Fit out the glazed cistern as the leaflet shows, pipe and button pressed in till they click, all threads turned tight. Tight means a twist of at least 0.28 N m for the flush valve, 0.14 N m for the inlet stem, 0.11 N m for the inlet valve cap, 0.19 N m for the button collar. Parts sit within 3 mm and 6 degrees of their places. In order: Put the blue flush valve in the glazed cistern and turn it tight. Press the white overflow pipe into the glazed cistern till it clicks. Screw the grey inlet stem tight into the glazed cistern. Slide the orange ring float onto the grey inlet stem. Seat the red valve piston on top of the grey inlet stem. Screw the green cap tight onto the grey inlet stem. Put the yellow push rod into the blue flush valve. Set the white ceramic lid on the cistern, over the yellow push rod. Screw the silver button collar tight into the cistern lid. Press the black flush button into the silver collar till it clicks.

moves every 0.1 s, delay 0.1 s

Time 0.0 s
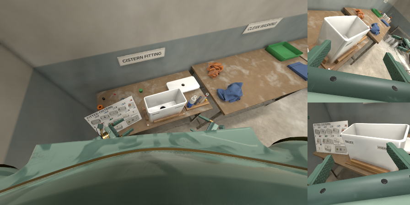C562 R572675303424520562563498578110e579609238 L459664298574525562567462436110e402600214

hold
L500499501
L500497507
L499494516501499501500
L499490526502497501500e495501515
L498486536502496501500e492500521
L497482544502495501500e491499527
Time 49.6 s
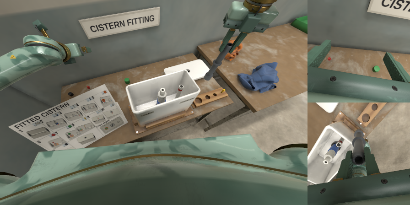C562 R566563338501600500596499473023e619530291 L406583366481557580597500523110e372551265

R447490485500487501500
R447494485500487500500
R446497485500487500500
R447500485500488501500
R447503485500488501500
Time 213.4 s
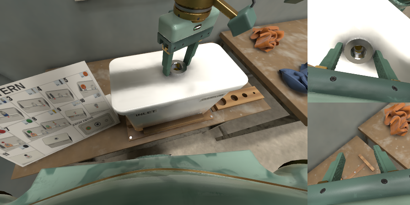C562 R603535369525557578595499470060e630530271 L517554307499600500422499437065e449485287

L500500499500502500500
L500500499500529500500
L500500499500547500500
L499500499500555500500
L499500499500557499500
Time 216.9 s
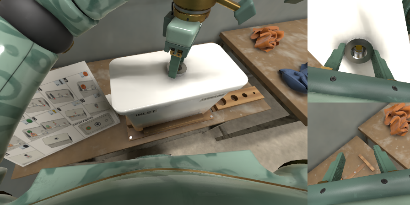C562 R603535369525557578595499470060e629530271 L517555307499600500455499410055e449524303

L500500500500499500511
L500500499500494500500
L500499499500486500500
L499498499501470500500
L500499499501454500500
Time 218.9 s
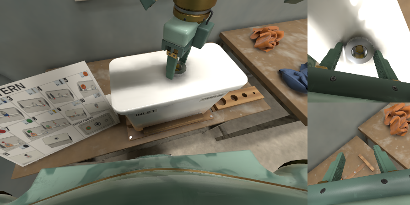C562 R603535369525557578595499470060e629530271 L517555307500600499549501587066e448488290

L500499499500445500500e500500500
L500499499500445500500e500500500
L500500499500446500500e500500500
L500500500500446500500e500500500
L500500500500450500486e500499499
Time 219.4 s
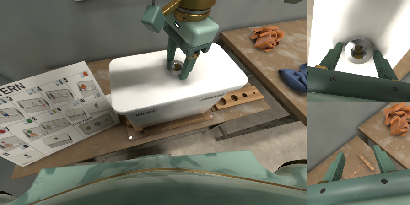C562 R603535369525557578595499470060e629530271 L517554307500600499451501587066e448488289

hold
L500500499500502500500
L499500499500527500500
L499500499500543500500
L500500500500493500495
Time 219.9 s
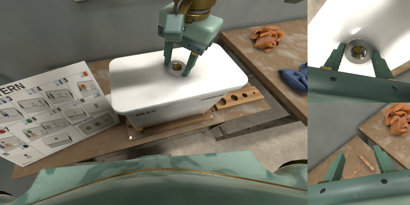C562 R603535369525557578595499470060e629530271 L517554307500600499430500571056e447489291

hold
hold
L500500500
hold
L500500500500500500504
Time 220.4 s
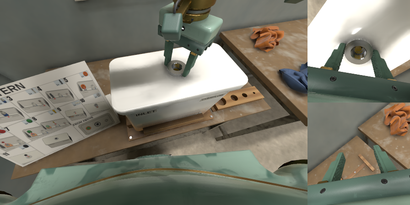C562 R603535369525557578595499470060e630530271 L517554307500600499426501567054e447489290

L500500500500505500500
L500500500501510500500
L500500500500510500500
L500500499500509500500
L500500499500517500500
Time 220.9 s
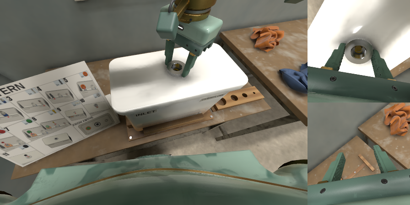C562 R603535369525557578595499470060e629530271 L517554307500600499433501574054e447490291

L500500500500525500500
L500500499500519500500
hold
hold
hold
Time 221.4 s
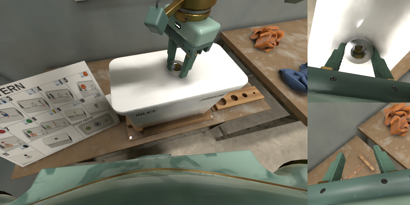C562 R603535369525557578595499470060e629530271 L517554307500600499453500588054e446494293

hold
L500499499500503500519
L500498499
hold
hold
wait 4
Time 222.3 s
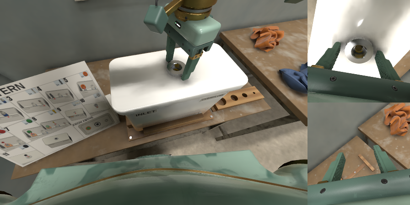C562 R603535369525557578595499470060e629530271 L517554307500600499455500589073e446493293

L499500500
hold
hold
hold
L500494500
L500487499
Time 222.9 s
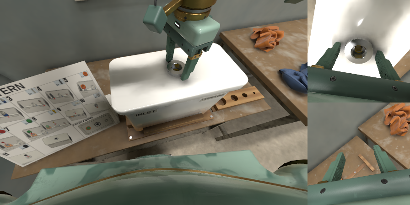C562 R603535369525557578595499470060e629530271 L517554307500600499456501590073e446494293

L500480499
L500477499
L500480499
L500486499
L500492499
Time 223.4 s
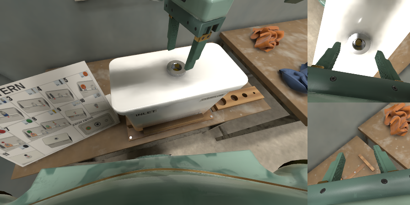C562 R603535369525557578595499470060e629530271 L517544307500600499456501590073e446489291

L500497499
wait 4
L499500500
hold
hold
hold
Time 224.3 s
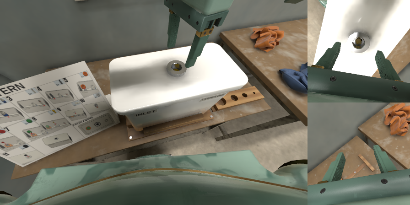C562 R603535369525557578595499470060e629530271 L517543307500600499456501590073e447488290

B499503496
B496511484
B493523467
B490533452
B488542440
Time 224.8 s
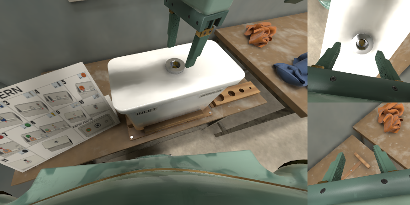C562 R603535369525558578595499470060e630530274 L517543307500600499456501590073e446488289

B487545435
B487547432
B488543438
B489537447
B492526462
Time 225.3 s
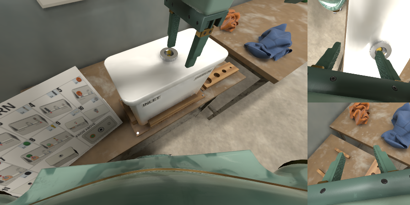C562 R603535369525557578595499470060e630530275 L517543307500600499456500590073e447488290

B496514480
hold
hold
hold
hold
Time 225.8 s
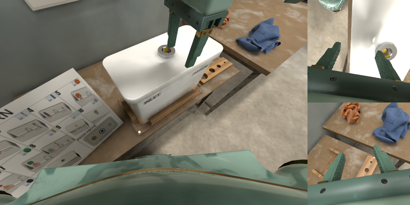C562 R603535369525557578595499470060e629530271 L517543307500600499456501590073e446488290

hold
hold
hold
L497495499500500500478
L492491499500499500500
L481490500500498500500
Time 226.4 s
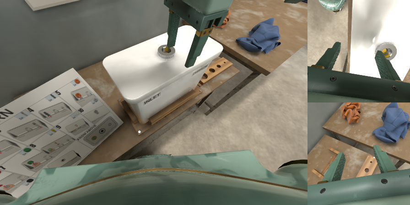C562 R603535369525557578595499470060e629530271 L516542307500600499456501590073e446488290

L470492501500498500500
L458496501500498500500
L450500501500497500500
L447503501500497500500
L446506501500498501500
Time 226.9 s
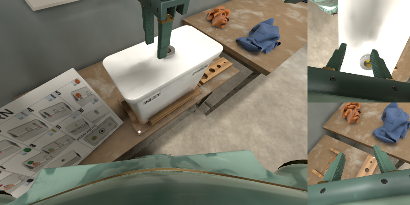C562 R603535369525557578595499470060e629530271 L499539308501600500452501588051e429486288

L445508501500498501500
L444509501500497501500
L444509501499497501500
L445510501499498501500
L445510502500498501500
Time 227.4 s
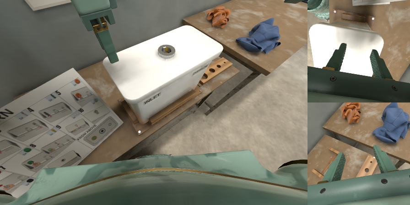C562 R603535369525557578595499470060e630530271 L470544309500600500448500585051e403492281

L445511502500497501500
L445512501500497501500
L445512501500498500500
L445512501500498500500
L445512502500497501500
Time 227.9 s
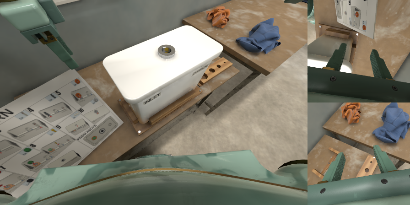C562 R603535369525557578595499470060e630530271 L441550310501600500444501583051e381503268

L446512502500497501500
L446513502500498501500
L446513502500498501500
L445514501500497501500
L446516501500497501500
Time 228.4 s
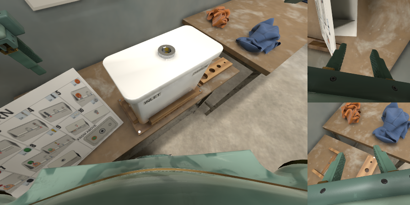C562 R603535369525557578595499470060e630530271 L412557311501600500441500581051e369515254

L447516502500497501500
L447517502
L447518502500498501500
L448520501500497501500
L449521501500497501500
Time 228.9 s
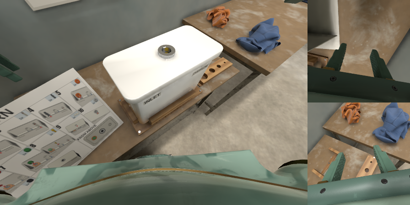C562 R603535369525557578595499470060e630530271 L383566312501600500437501578051e364524244

L449523502500497501500
L449526502
L452528502501498501500
L454530502501497501500
L456534502501497501500
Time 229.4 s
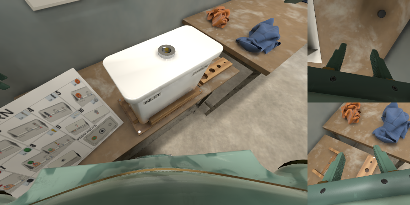C562 R603535369525557578595499470060e630530271 L357579313501600499434501575051e363529242

L459538502501497501500e502504513
L465542502
L472542502501498501500
L481540501500497501500
L488535501500497501500
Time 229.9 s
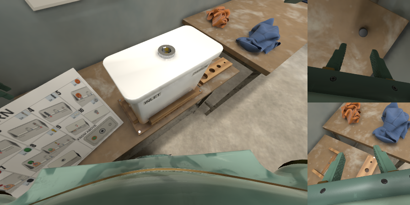C562 R603535369525557578595499470060e630530271 L337600314500600500430501572051e365533248

L495526501
L498516500501499500500
L499508500
hold
L501500500
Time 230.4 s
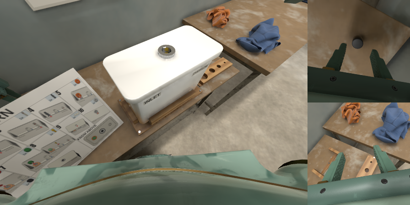C562 R603535369525557578595499470060e630530271 L334612314500600500428500569051e366537253

hold
L500500499
L500503498
L501507497
L501513498
